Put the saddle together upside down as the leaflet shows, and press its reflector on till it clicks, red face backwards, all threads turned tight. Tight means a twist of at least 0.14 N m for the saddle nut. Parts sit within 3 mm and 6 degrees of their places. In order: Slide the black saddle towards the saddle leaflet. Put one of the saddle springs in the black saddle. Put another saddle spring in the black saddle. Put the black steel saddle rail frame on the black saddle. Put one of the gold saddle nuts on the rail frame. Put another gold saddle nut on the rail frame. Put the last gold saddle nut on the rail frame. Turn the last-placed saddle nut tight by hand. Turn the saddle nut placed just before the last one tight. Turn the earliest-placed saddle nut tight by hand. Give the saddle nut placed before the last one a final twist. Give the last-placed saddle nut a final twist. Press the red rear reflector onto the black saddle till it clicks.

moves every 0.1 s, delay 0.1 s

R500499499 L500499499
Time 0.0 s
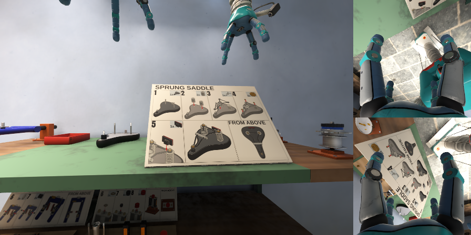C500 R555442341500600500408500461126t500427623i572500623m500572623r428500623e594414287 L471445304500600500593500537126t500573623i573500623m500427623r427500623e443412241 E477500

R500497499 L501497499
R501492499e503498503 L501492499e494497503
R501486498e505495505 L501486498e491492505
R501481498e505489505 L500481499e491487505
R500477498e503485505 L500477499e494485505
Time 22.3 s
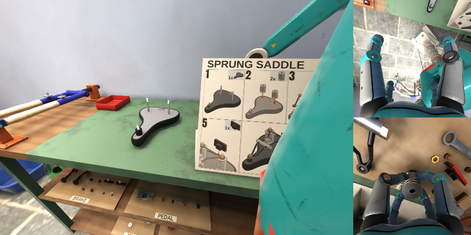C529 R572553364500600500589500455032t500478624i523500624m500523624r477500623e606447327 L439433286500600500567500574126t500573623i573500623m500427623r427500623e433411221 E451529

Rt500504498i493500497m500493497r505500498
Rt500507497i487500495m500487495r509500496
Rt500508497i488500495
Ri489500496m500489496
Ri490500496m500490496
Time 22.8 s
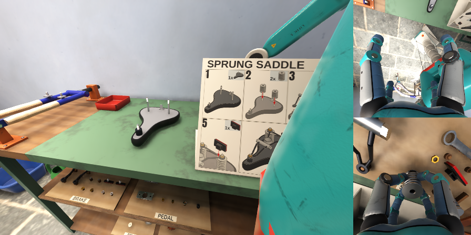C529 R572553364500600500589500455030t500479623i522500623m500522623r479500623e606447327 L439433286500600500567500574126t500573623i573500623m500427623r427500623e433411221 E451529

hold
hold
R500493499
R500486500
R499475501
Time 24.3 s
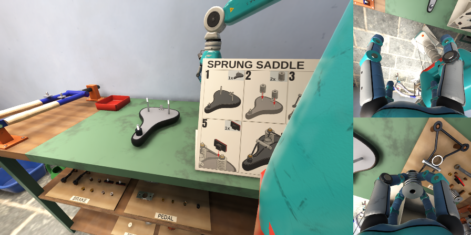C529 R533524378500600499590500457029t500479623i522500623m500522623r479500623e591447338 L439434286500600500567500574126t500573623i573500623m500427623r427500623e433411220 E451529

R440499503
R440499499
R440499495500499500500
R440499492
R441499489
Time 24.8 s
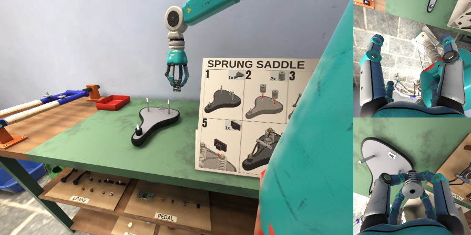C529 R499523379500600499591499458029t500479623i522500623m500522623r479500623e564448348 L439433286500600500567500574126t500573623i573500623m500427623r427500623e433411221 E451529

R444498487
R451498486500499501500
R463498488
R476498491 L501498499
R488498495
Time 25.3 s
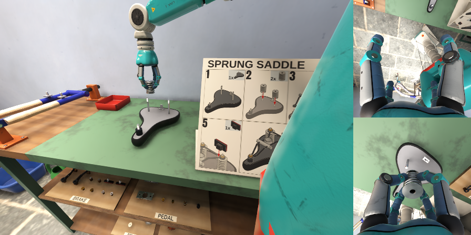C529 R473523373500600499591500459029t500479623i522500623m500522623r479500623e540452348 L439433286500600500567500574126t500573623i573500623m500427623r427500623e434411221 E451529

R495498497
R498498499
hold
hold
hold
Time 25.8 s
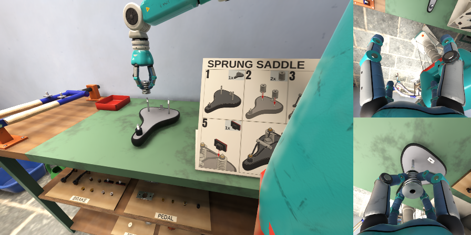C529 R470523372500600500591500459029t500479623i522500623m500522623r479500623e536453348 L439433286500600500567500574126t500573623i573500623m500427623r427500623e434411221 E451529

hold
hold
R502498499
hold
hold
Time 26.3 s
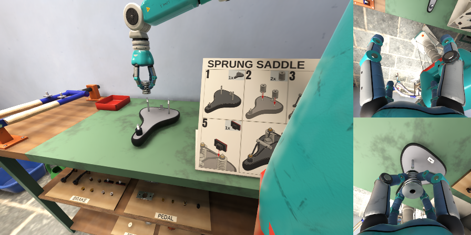C529 R471523372500600500591500459029t500479623i522500623m500522623r479500623e536453348 L439433286500600500567500574126t500573623i573500623m500427623r427500623e434411221 E451529

hold
R499504504
R498509509
R499510506
R500509502
R500509499
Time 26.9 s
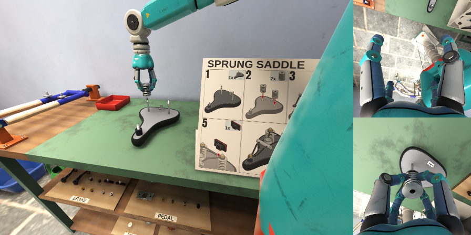C529 R470527375500600499591500459029t500479623i522500623m500522623r479500623e535455348 L439433286500600500567500574126t500573623i573500623m500427623r427500623e434411221 E451529

R501510499
R501514499
R501519499e495508500
R502521499
R502521499
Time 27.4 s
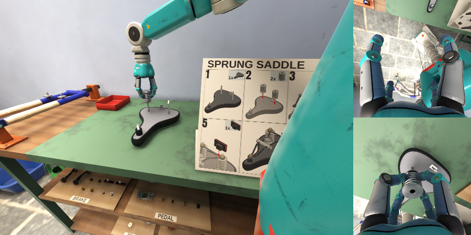C529 R470535375500600500591500459029t500479623i522500623m500522623r479500623e533459348 L439433286500600500567500574126t500573623i573500623m500427623r427500623e433411220 E451529

R502519499
R501515499m501486494
R501511499m501486494
R501507499m501486494
R501503499m501486494
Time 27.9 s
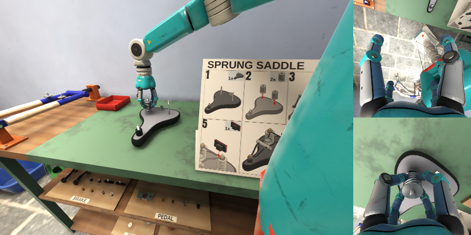C529 R470546375500600500591500459029t500479623i522500623m500522623r479500623e531465348 L439434286500600500567500574126t500573623i573500623m500427623r427500623e433411220 E451529

Rm501486494
Rm501486494
Rm501486494
Rt500507497i490500496m501489496r509500496
Rt500502499i496500499m500496499r503500499
R501498499t500499500i501500500m500501500r499500500
Rt500498500i502500500m500502500r498500500
R501496500t500497500i503500500m500503500r497500500
R501491500t500496500i504500500m500504500r496500500
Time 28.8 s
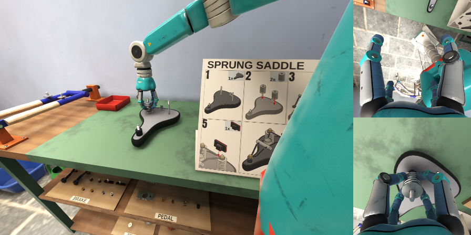C529 R470546375500600500591500459033t500477623i524500623m500523623r477500623e531466348 L439434286500600500567500574126t500573623i573500623m500427623r427500623e433411220 E451529

R501485499t500496500
R501476500t500493500i506500500m500507500r493500500
R504467502t500495500
R518462508m500504500
R535463515
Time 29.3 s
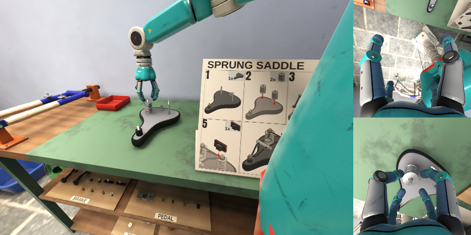C529 R472535376500600500591500459048t500469623i530500623m500530623r470500623e534460348 L439434286500600500567500574126t500573623i573500623m500427623r427500623e433411220 E451529

R548472521
R556484523
R560493521500499499500
R560496519e544492496
R561498516e542492494
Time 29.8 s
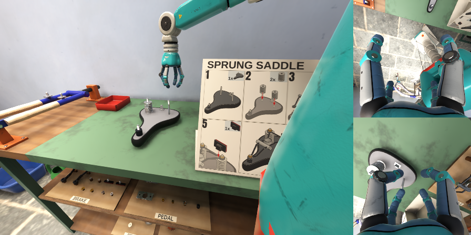C529 R500525387500600500591500460049t500469623i531500623m500531623r469500623e556452350 L439434286500600500567500574126t500573623i573500623m500427623r427500623e433411220 E451529

R562498513
R563498510501500500500
R564498506
R564498500
R563498495
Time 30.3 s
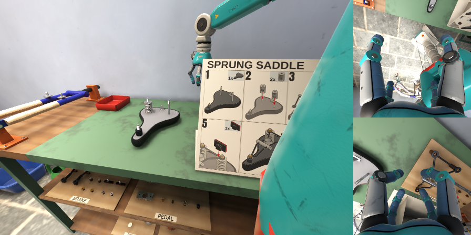C529 R534525392499600500591501460049t500469623i531500623m500531623r469500623e580449344 L439434286500600500567500574126t500573623i573500623m500427623r427500623e433411220 E451529

R562498490500500499500
R562498485
R560498479
R558498474
R556499469e536495461
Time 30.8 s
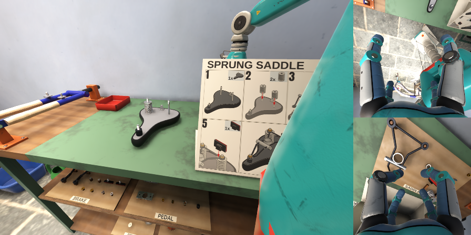C529 R567525384500600500591500460049t500469623i531500623m500531623r469500623e603446330 L439434286500600500567500574126t500573623i573500623m500427623r427500623e433411221 E451529

R553501465e534497458
R548506461
R545512459500499499500
R538522462
R529530468e509500480
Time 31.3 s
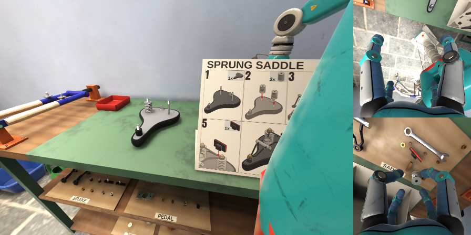C529 R594530363500600500592500460049t500469623i531500623m500531623r469500623e620442307 L439434286500600500567500574126t500573623i573500623m500427623r427500623e433411221 E451529

R518529480
R508523491
R502514497e495497510
R500507500e494495510
hold
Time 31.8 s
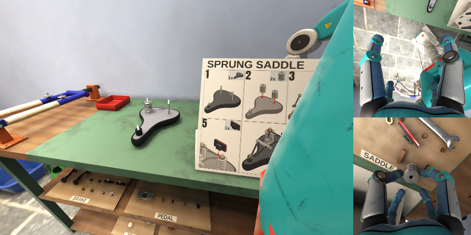C529 R600542356500600500592500460049t500469623i531500623m500531623r469500623e621442304 L439433286500600500567500574126t500573623i573500623m500427623r427500623e433412221 E451529

hold
hold
hold
hold
hold
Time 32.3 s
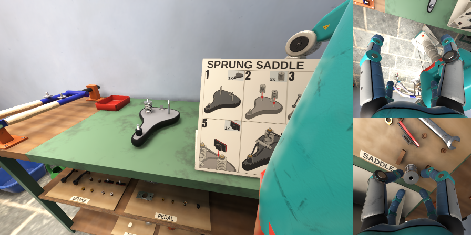C529 R600543356500600500592500460049t500469623i531500623m500531623r469500623e620441305 L439433286500600500567500574126t500573623i573500623m500427623r427500623e433411221 E451529

R499499500
hold
hold
hold
R500507499t500502499i497500499m500497499r502500499
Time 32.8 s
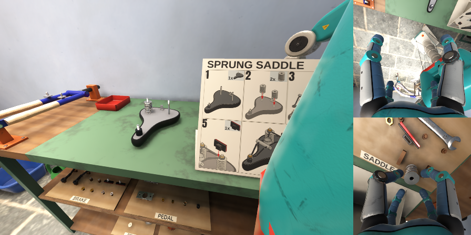C529 R600543356500600500592500460049t500469623i531500623m500531623r469500623e620441305 L439433286500600500567500574126t500573623i573500623m500427623r427500623e433411221 E451529

R499515498t500506498i492500497m500491497r507500498
R499517499t500501500i498500500m500498500r501500500
R500515499t500504499i495500499m500495499r505500499
R500512499t500499501i502500501m500502501r499500501
R501509499t500502500i497500500m500497500r503500500
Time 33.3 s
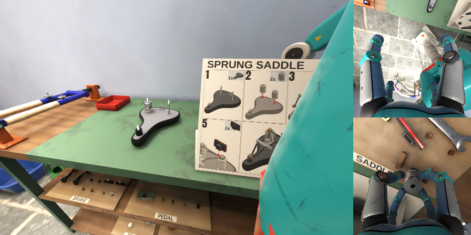C529 R599550355500600500592500460040t500473622i526500622m500526622r473500622e618443310 L439433286500600500567500574126t500573623i573500623m500427623r427500623e433411221 E451529

R500506500t500498501i503500501m500503501r498500501
R500503500i502500501m500502501e495500507
hold
R500500499m500501500
hold
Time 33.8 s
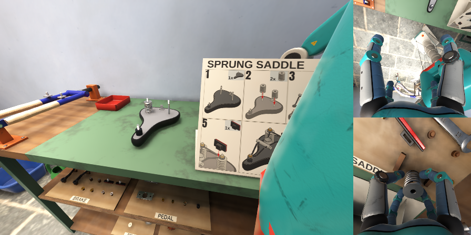C529 R599553356500600500592500460044t500471623i528500623m500528623r472500623e616443314 L439433286500600500567500574126t500573623i573500623m500427623r427500623e433411221 E451529

Rt500505500i495500500m500495500r504500500
hold
Rt500505500i495500500m500495500r504500500
Rt500505500i495500500m500499500r504500500
Rt500505500i499500500r504500500
Rt500501500m500501500r504500501
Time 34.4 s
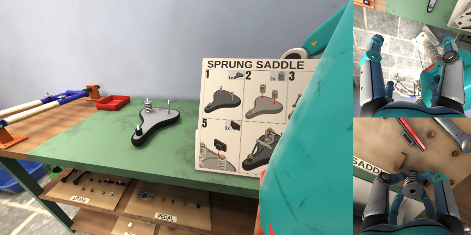C529 R599553356500600500592500460034t500477623i523500624m500525624r476500623e616443314 L439433286500600500567500574126t500573623i573500623m500427623r427500623e433411221 E451529

Rt500502499i495500498m500494498r503500499
Rt500505498i489500496m500488496r508500497
Rt500507497i488500496m500487496r509500496
Rm500489496
Ri490500496
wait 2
R500493500
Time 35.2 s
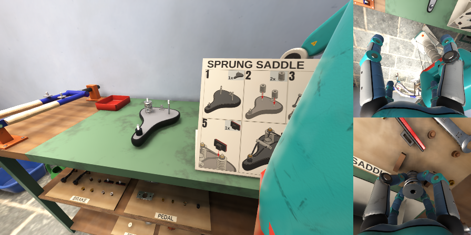C529 R599553356500600500592500460032t500479623i522500623m500524623r478500623e616443314 L439433286500600500567500574126t500573623i573500623m500427623r427500623e433411221 E451529

R500485500
R499473500500501500500
R495462503500503500500
R483456510500505501500i489501495m500488495r510501495
R470455517500506501500t500507497i488501495m500486495r511501495
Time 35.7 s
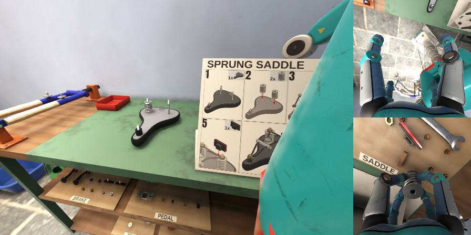C529 R598543356500600500591500458032t500479623i522500623m500524623r478500623e618440307 L439433286500600500567500574126t500573623i573500623m500427623r427500623e433411221 E451529

R458463522500507500500t500508496i486501494m500485494r513501494
R449473524499507500500i486501495r512501495e488507526
R444482523499507500500t500508497i486501494r512501495e484512533
R441488521500507501500i486501494r512501495e478510536
R440493516500507501500
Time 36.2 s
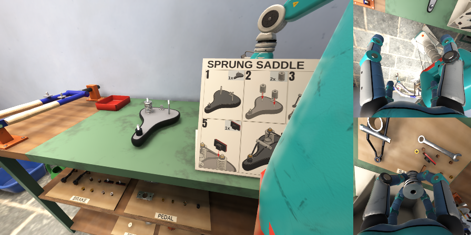C529 R575525368500600500585500447031t500479622i522500623m500524623r478500623e614441315 L439433286500600500567500574126t500573623i573500623m500427623r427500623e433411221 E451529

R439496511500507500500
R437498508500507500500i487501494r512501495
R437499504501507501500i487501494r512501494
R437499499501507501500i487501494r512501494
R437498495500507500500i487501495r512501495
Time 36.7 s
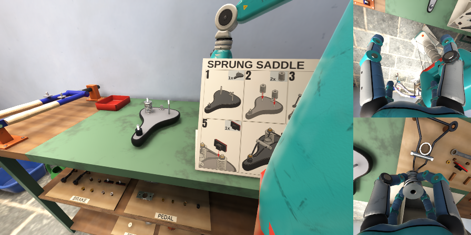C529 R541524374500600500577500436031t500479623i522500623m500524623r478500622e597447335 L439433286500600500567500574126t500573623i573500623m500427623r427500623e433411220 E451529

R438498491500507500500i487501494r512501495
R439498488500507501500i487502494r512502495e455505519
R442499485500506501500i486502494r512502495
R448498484500506500500i487502494r512502495
R461498486500505500500i487502494r512502495
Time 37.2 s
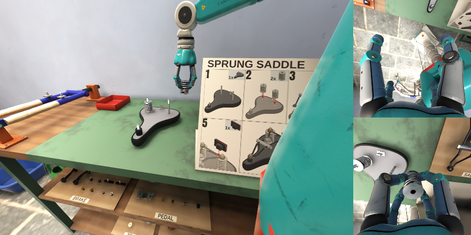C529 R507523370500600500568500427031t500480623i522500623m500524623r478500622e573451347 L439433286500600500567500574126t500573623i573500623m500427623r427500623e434411221 E451529

R475499489500503501500i487502494r512502495
R486499493i487502495r512502495
R493498496i487502495r512502495
R498498498500501500500i487502495r512502495
R500498499i486502494r512502495
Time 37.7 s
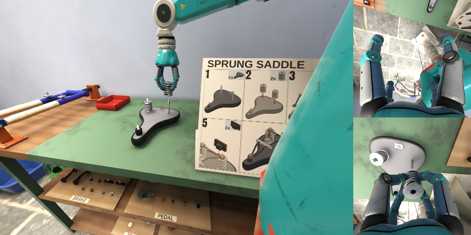C529 R494523365499600500565500424031t500480623i522500623m500524623r478500622e562453349 L439433286500600500567500574126t500573623i573500623m500427623r427500623e434411221 E451529

Ri486502494r512502495
Ri486502494r512502495
Ri486502494r512502495
Ri486502494r512502495
Ri486502494r512502495
R502498499i486502494r512502495
Ri486502494r512502495
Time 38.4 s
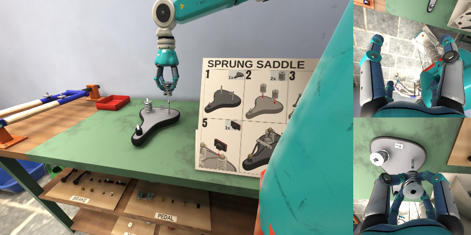C529 R494523365500600500564500423031t500480623i522500623m500524623r478500622e562453349 L439433286500600500567500574126t500573623i573500623m500427623r427500623e434411221 E451529

Ri486503494r512502495
Ri486503494r512503495
Rt500507497i486503494r512503495
R501502503i486503494r512503495
R501508509i486503494r512503495
R501511510i486503494r512503495
R501510505i486503494r512503495
